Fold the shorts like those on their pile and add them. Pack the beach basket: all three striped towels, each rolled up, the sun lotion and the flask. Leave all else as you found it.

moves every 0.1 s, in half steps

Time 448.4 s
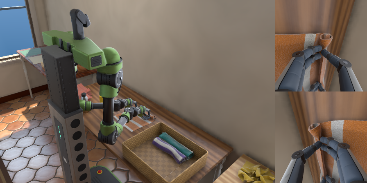C528 R527764640554572544445569454000t500494645i512506646m488505646e457722528 L500764670553572545555430546000t500509645i512493646m488494646e377722626

R496496498475500531500t500489500i500510500m500511500 L495494493475500531500t500508500i500491500m500490501
R494496497475500531500t500490502i500509501m500510501 L494496495475502531500t500509501i500491501m500491501
R494496497475498531500t500496500i500504500m500505500 L495496493473502531500t500504501i500496501m500496501
R492496497475498530500t500499500m500501500 L497496494475502530500
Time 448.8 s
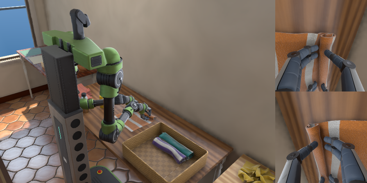C528 R526763639540586533434552446016t500483646i512516647m488516646e458722532 L499763669540585534565448555016t500517645i512484646m488484646e381722626

R492496497482498522500t500501500m500499500 L497496494482502520500t500499500
R494498497 Li500501500m500501500
hold
hold
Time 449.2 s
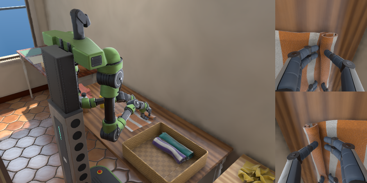C528 R525763639531591526430540441014t500484645i512515646m488515646e460723536 L499763668532591526570459558014t500516646i512485646m488485647e384723626

hold
hold
R496500498495500506500t500493500i500507500m500507500 L496500498495498508500t500507500i500493500m500493500
R494498495491500511500 L494500495491498513500
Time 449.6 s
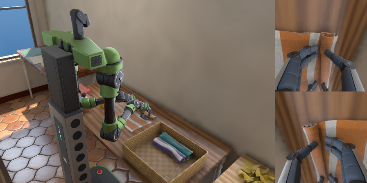C528 R525764639531592525430540441017t500482646i512517646m488516646e460723536 L499763668531591526570459559017t500518646i512484646m488484647e384723626

R493498493486500515500i500505500 L493498493486500517500
R491498493486500517500 L491498493484500516500
R491498493484500518500 L491500493484500516500
R491498493486500517500 L491500493486500517500
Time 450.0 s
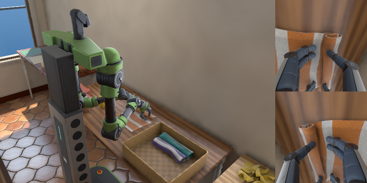C528 R524764638521596517426527438028t500477646i512522646m488522646e461723539 L497764667521596517573472562028t500523646i512478646m488478647e388723627

R493498493489500513500 L493498493491500513500
hold
hold
hold
